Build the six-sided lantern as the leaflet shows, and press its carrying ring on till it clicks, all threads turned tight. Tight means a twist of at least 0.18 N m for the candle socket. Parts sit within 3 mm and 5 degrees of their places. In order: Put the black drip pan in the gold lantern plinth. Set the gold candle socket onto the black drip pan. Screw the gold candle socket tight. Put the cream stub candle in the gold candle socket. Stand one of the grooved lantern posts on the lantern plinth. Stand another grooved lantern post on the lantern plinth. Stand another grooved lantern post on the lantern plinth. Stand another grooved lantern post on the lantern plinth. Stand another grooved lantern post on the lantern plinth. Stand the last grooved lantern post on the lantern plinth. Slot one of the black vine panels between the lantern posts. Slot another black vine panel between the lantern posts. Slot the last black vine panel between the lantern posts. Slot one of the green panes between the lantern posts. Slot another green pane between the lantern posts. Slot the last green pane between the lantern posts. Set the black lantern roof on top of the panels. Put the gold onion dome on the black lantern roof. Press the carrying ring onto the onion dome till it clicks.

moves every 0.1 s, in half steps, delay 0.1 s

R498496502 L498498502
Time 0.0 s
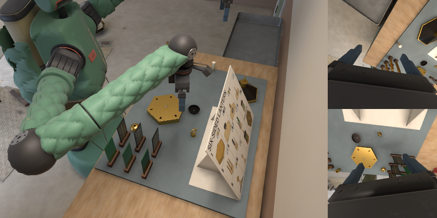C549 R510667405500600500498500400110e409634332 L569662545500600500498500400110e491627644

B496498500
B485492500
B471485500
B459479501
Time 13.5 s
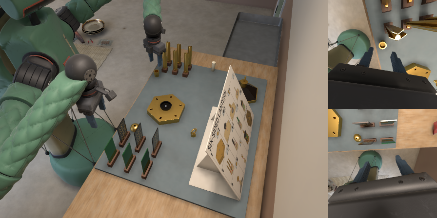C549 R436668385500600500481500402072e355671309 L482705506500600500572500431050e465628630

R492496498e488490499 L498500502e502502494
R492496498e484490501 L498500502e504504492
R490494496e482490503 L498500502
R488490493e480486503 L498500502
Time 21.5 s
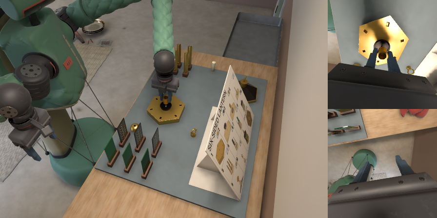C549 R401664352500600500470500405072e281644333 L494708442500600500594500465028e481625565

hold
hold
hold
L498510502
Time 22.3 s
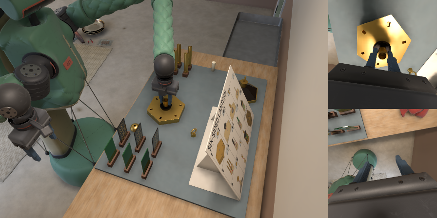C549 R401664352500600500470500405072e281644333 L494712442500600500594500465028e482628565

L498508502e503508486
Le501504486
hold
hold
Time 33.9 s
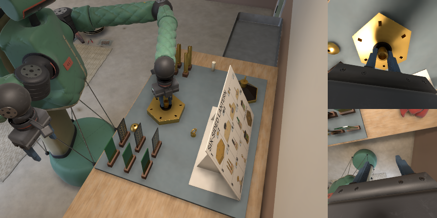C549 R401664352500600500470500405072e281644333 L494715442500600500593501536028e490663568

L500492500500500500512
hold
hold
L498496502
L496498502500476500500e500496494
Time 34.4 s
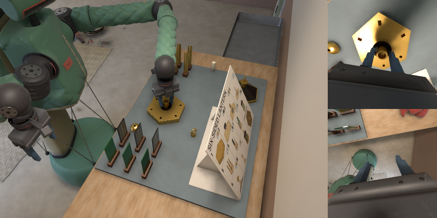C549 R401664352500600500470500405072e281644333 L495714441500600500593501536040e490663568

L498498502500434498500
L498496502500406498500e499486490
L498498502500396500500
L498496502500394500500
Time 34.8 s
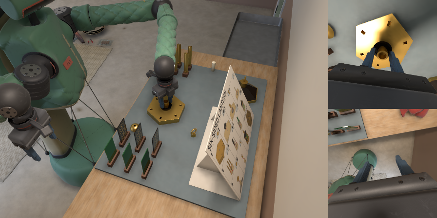C549 R401664352500600500470500405072e281644333 L494714442501600500563500578040e490660568

L498496502500394500500e501492490
L498496502500394500500e499484490
L498496502500394500500
L498498502500394500500e498492492
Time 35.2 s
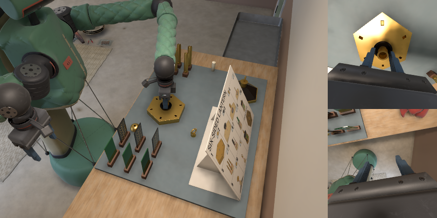C549 R401664352500600500470500404072e281644333 L494714442500600500488500599040e489657568

L498494502500396500500
L498496502500394500500e498486492
L498498502500394500500
L498496502500392498500e499486490
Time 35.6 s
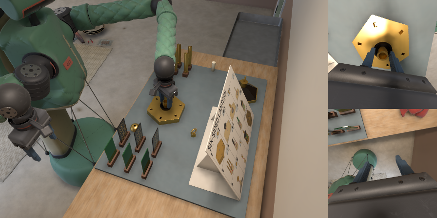C549 R401664352500600500470500405072e281644333 L494714441500600500421500561040e489653568

L498498502500394498500
L498496502500394500500e497482490
L498498502500394500500
L498496502500394500500e497482490
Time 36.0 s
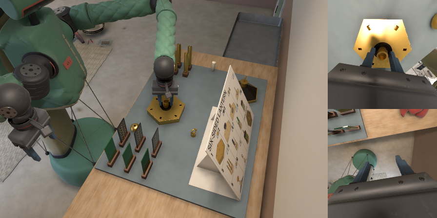C549 R401664352500600500470500405072e281644333 L494714442500600501401500486040e488649567

L498496502500396500500
L498496502500394500500e497484490
L498498502498394500500
L498496502498394500500e497482490
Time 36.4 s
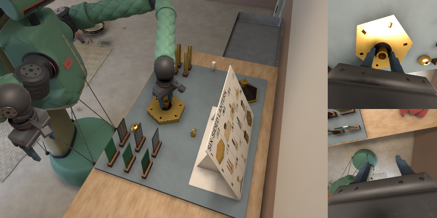C549 R401664352500600500470500405072e281644333 L494714441500600501441500420040e487645567

L498496502500394500500
L498496502500394500500e493472486
L498498502500394500500
L498496502500394500500
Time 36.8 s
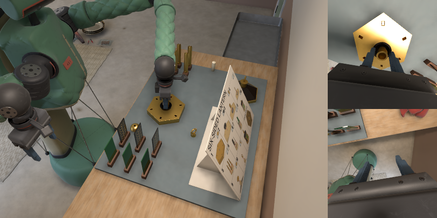C549 R401664352500600500470500405072e281644333 L494714441500600500517500401040e485638566

L498496502500394500500e493474486
L500496502500396500500
L498496502500394500500
L498496502500418498500e493478486
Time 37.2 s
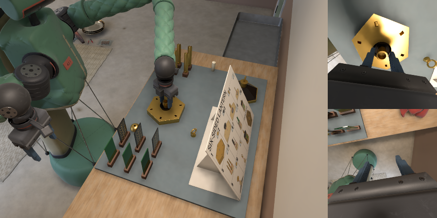C549 R401664352500600500470500405072e281644333 L494714441499600500581501442040e484632565

L498498504500458498500
L498496502
hold
L500496502500500500460
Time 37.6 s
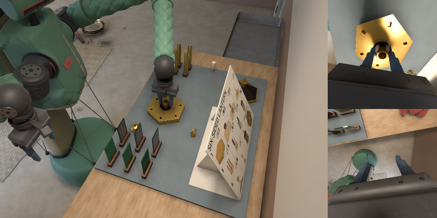C549 R401664352500600500470500405072e281644333 L494714441500600500595500467040e483630565

hold
hold
hold
hold
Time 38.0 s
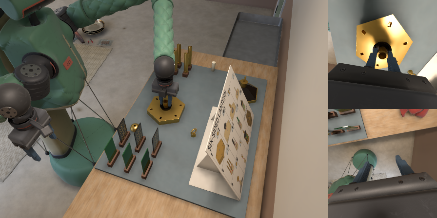C549 R401664352500600500470500405072e281644333 L494714442500600500595500467028e483630564

hold
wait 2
L500498502498544500500
L500498502498588500500e512536499
L500498502500606500500
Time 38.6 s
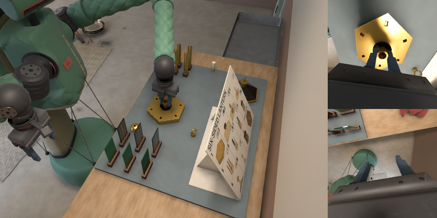C549 R401664352500600500470500405072e281644333 L494714442500600500580500440028e484633565

L500498502500610500500e512540497
L500498502500610500500
L500498502500608500500e510538495
L500498502500606502500
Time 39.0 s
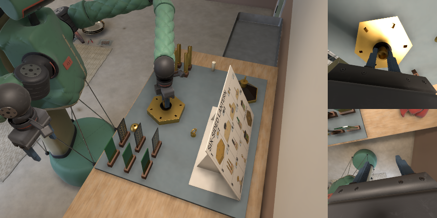C549 R401664352500600500470500405072e281644333 L494714442500600500512500401028e486640567

L500498502500608500500e508534492
L500498502500610500500
L500496502500608500500e506530492
L500496502500608500500e504524490
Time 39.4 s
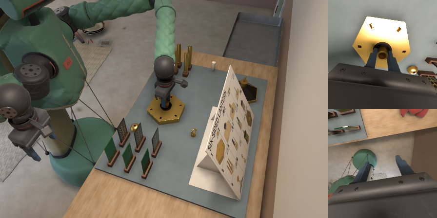C549 R401664352500600500470500405072e281644333 L494714442500600500438500422028e487646567

L500496502500608500500
L500496502500610500500e504524490
L500496502500610500500
L500496500500606500500
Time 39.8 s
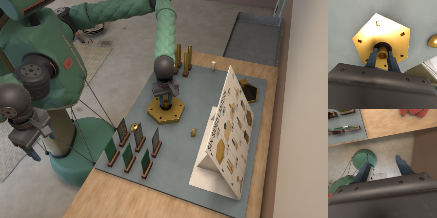C549 R401664352500600500470500405072e281644333 L494714442500600500400500491028e488650568

L500496500500606500500e504524490
L500496500500608500500
L500496502500606500500e503518490
L500496502500606500500
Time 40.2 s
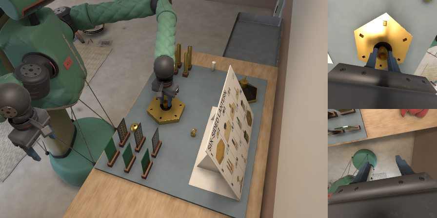C549 R401664352500600500470500405072e281644333 L494714442500600500424500565028e489654568

L500496502500606500500e502518492
L498496502500608500500
L498496500500608500500
L498496500500608500500e503518490
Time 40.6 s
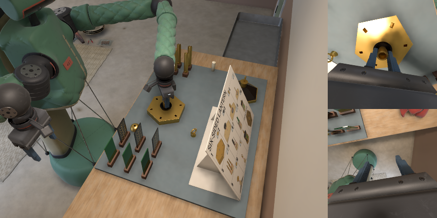C549 R401664352500600500470500405072e281644333 L494714442500600500494500600028e489658568

L498496502500606500500
L498496502500606500500e502516492
L498496502500604500500
L498496502500606500500e501512488
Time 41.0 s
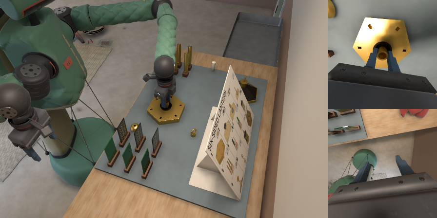C549 R401664352500600500470500405072e281643333 L494714442500600500567500574028e490661568

L498496502500598500500
L498496502500562500500
L500496502500524500500
hold
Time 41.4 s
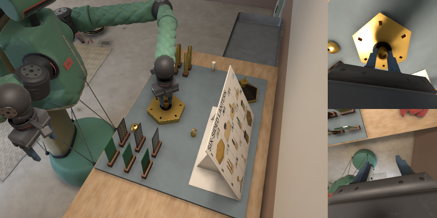C549 R401664352500600500470500405072e281644333 L494714442500600500593500536028e490663568

hold
L498496502500500500512
hold
hold
hold
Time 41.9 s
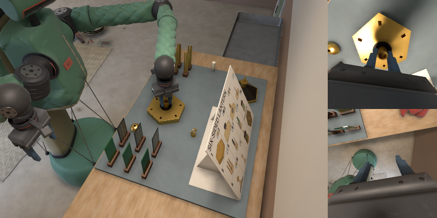C549 R401664352500600500470500405072e281644333 L494714442500600500593500535038e490663568

L498496502500492500500
L500496502500456500500e500498492
L500498502500416500500
L498498502500396500500e499486488
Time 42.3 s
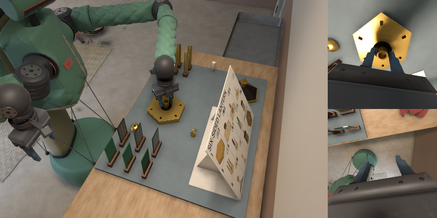C549 R401664352500600500470500405072e281644333 L495714442500600500583500556040e490662568

L496498502500396500500
L498494502500396500500
L498496502500392500500e500492492
L498498502500392500500
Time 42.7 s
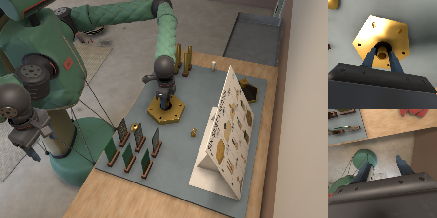C549 R401664352500600500470500405072e281644333 L494714442500600500518500598040e489659568

L498496502500394498500e499486490
L498498502500394500500
L500494502500396500500e499488490
L498498502500394500500
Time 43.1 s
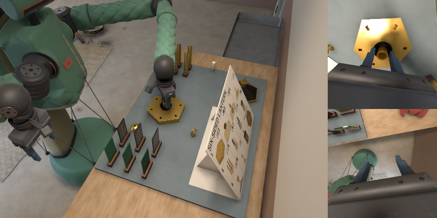C549 R401664352500600500470500405072e281644333 L494714442500600500451500587040e489656568

L498498502500394500500e497482490
L498498502500394500500
L498494502500394500500
L498496502500392500500e499486490
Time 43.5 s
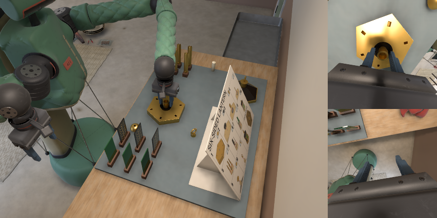C549 R401664352500600500470500405072e281644333 L494714442500600500401500517040e488652568

L498498502500392500500
L498496502500394500500e497480488
L498498502500396500500
L498496502500396500500
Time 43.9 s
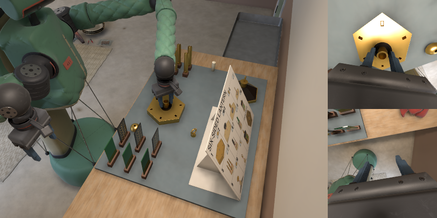C549 R401664352500600500470500405072e281644333 L494714442500600501420500441040e488647567

L498496502500394500500e497482488
L498496502500394498500
L498496502500394498500e495476488
L498498502500394500500
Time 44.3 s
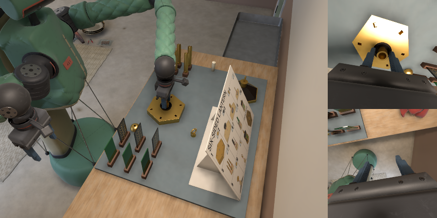C549 R401664352500600500470500405072e281644333 L494714442500600501486501401040e486642567

L498496502498392500500e493474488
L498498502498394500500
L498496502500394500500
L498496502500394500500e493474484
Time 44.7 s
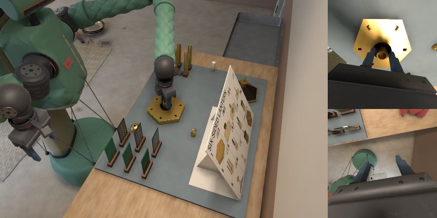C549 R401664352500600500470500405072e281644333 L494714441500600500562500421040e485636566

L498496502500402500500
L498496502500438500500
L498498502500478500500
L500496502
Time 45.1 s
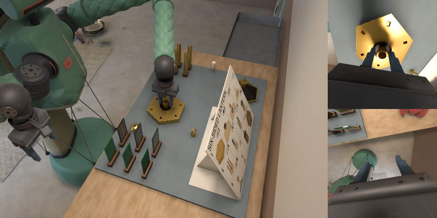C549 R401664352500600500470500405072e281644333 L494714441499600500594501467040e483631565

L500496502500502500460
hold
hold
hold
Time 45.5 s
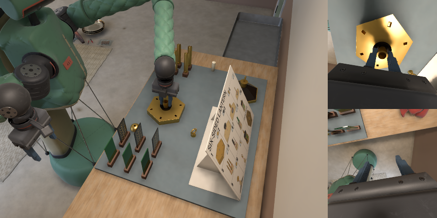C549 R401664352500600500470500405072e281644333 L494714442499600500594501467028e483631565

hold
hold
L498496502498544500500e504514494
L498496502498588500500
L500496502498604500500
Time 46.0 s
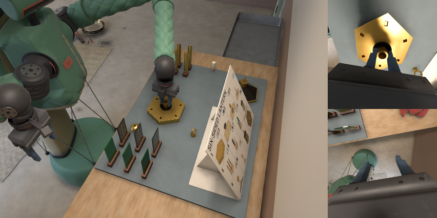C549 R401664352500600500470500405072e281644333 L494714442499600500579501439028e484634565

L500496502498604500500e510536497
L500496502500606500500
L500496502500608500500
L500496502500604500500e508532494
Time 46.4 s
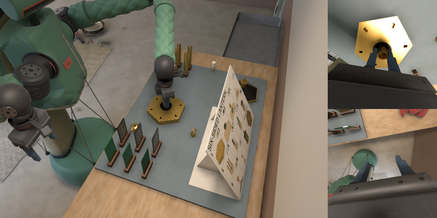C549 R401664352500600500470500405072e281644333 L494714442499600500512500401028e486641567

L500496502500606500500
L500496502500606500500e506528492
L500496502500608500500
L500496502500606500500e506530492
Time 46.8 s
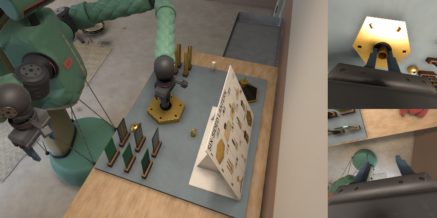C549 R401664352500600500470500405072e281644333 L494714442500600501438500422028e487646567

L500496502500608500500
L500496502500606500500e504524492
L500496502500608500500
L500496502500604500500e504524492
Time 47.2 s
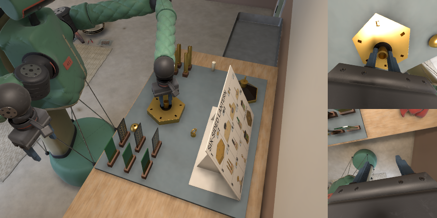C549 R401664352500600500470500405072e281644333 L494714442500600501400500491028e488651568

L498496502500606500500
L498496500500606500500e503518490
L498496500500606500500
L498496502500606500500e503518488
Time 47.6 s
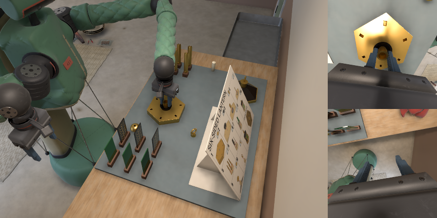C549 R401664352500600500470500405072e281644333 L494714442501600500424500564028e489655568

L498496502500608500500
L498496502500608500500
L498496502500604500500e502518492
L498496502500606500500
